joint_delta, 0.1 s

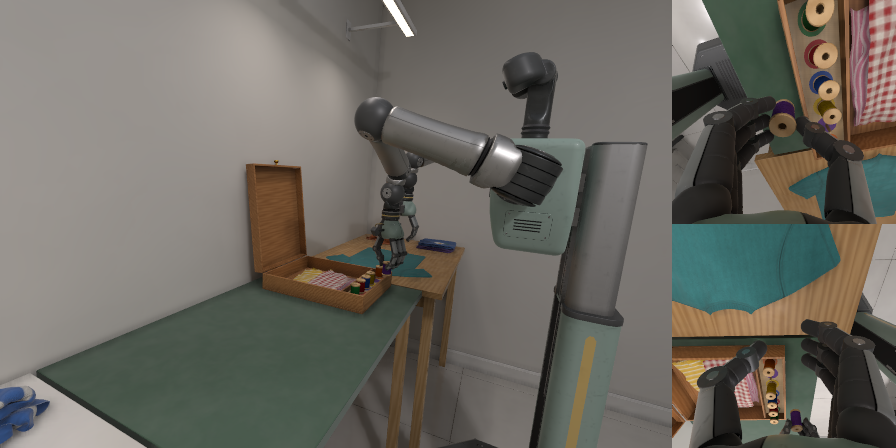R joints 127 49 -129 120 -70 15 -29, 460 -273 184, 0 0 -100, -100 -8 0, 40, tips 0 -29 145, 23 28 147, 0 28 146, -23 28 147. L joints 112 11 -113 113 -64 13 -9, 425 9 141, -1 0 -100, 95 -33 -1, 26, tips 0 21 145, 23 -18 146, 0 -23 147, -23 -19 146. Torso joints 731. Base. Camera 101 1031 437, 45 -88 -16, -88 -46 5

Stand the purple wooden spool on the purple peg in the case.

R500500500500500500500501t500500500i500500500m500500500r500499500 L486447514429488513551485t500497499i500500500m500503499r500500500 B500500500
